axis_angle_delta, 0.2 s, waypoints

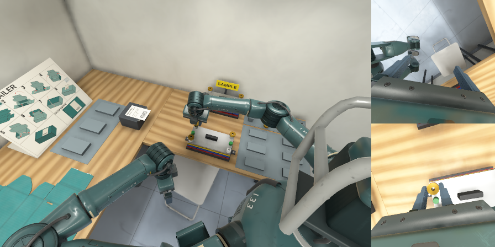R 573 -25 954, 21 -18 -96, -66 -75 0, 29. L 320 221 998, 0 0 -100, 100 -10 0, 110. Base. Camera 66 263 1654, 58 -26 -77, -39 -92 2

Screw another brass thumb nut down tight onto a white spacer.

right position: 0.0 0.1 -0.3; rotation: 0.88 0.03 0.48 0.1; gripper: 2.3
left position: 0.0 0.0 0.0
base: 0.0 0.0 0.0
